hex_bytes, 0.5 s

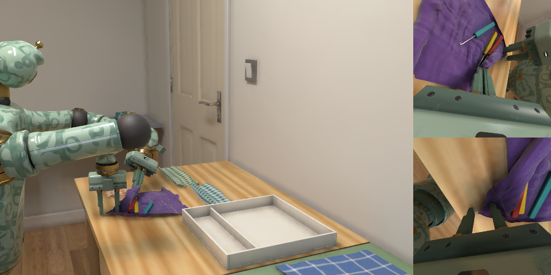R -306 505 1276, 0 100 0, 97 0 23, 36. L -245 481 1426, -10 67 -74, -73 -56 -40, 2. Base. Camera 521, 0 21 98, 100 1 0

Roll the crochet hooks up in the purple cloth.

8008367FF800800800C0B800800800800800800F6C800800800
